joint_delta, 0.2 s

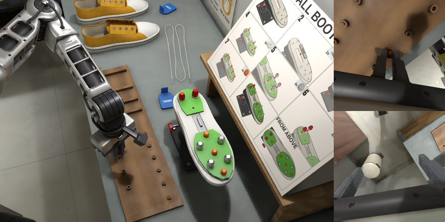R joints 127 34 -89 110 -53 99 -100, 321 -98 355, 0 0 -100, 0 100 0, 110. L joints 62 82 -85 129 -108 75 12, 298 316 32, 0 0 -100, -61 -79 0, 12. Torso joints 357. Base. Camera 474 -176 873, -5 61 -79, 100 9 0

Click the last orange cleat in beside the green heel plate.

L511507512510517516498488 B500500500
